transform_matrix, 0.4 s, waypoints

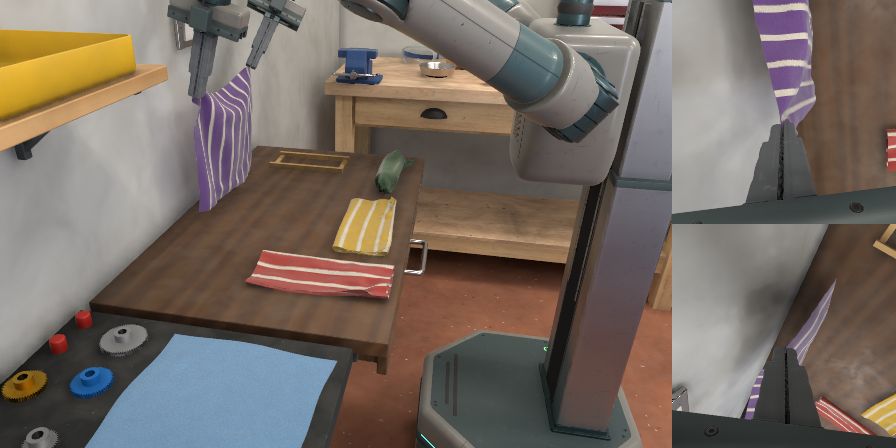R 735 -33 1099, 29 51 -81, -88 -19 -44, 1. L 738 263 1100, 30 -7 -95, -95 -1 -30, 2. Base. Camera 279 1210 1333, 18 -88 -45, -98 -20 1
right matrix: 0.380 -0.878 0.292 0.735 -0.839 -0.195 0.507 -0.033 -0.388 -0.438 -0.811 1.099; gripper: 0.001
left matrix: -0.016 -0.954 0.298 0.738 -0.998 -0.005 -0.070 0.263 0.068 -0.299 -0.952 1.100; gripper: 0.002
base: 0.000 0.000 0.000

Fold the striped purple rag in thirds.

right matrix: 0.381 -0.850 0.363 0.766 -0.867 -0.191 0.461 -0.035 -0.323 -0.490 -0.810 1.077; gripper: 0.000
left matrix: -0.021 -0.929 0.368 0.769 -0.997 -0.006 -0.073 0.263 0.070 -0.369 -0.927 1.079; gripper: 0.001
